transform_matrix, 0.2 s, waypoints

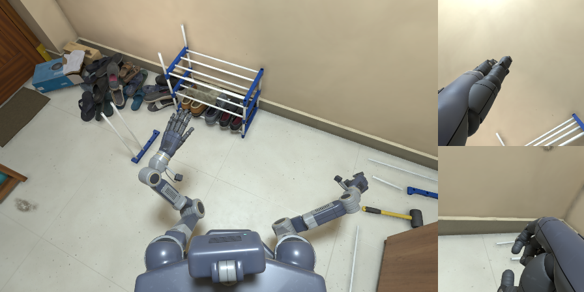R 470 -609 351, 49 -5 -87, 45 -84 30, 13, tips 17 27 107, 17 67 108, 6 43 74, -10 40 66, -21 39 59. L 557 168 681, 74 -40 -54, -47 26 -84, 29, tips 56 -104 74, 27 -143 97, 4 -153 102, -18 -145 97, -40 -123 85. Base. Camera 1 -16 1586, 48 5 -88, 0 -100 -5
right matrix: 0.742 0.452 0.495 0.470 0.542 -0.839 -0.047 -0.609 0.394 0.303 -0.868 0.351; gripper: 0.013; thumb: 0.017 0.027 0.107; index: 0.017 0.067 0.108; middle: 0.006 0.043 0.074; ring: -0.010 0.040 0.066; little: -0.021 0.039 0.059
left matrix: -0.481 -0.472 0.739 0.557 -0.877 0.264 -0.402 0.168 -0.006 -0.841 -0.541 0.681; gripper: 0.029; thumb: 0.056 -0.104 0.074; index: 0.027 -0.143 0.097; middle: 0.004 -0.153 0.102; ring: -0.018 -0.145 0.097; little: -0.040 -0.123 0.085
base: 0.000 0.000 0.000

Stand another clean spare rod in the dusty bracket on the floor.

right matrix: 0.815 0.377 0.440 0.437 0.449 -0.891 -0.068 -0.636 0.366 0.253 -0.895 0.319
left matrix: -0.481 -0.471 0.739 0.557 -0.877 0.263 -0.403 0.168 -0.005 -0.842 -0.540 0.681; ring: -0.018 -0.145 0.098
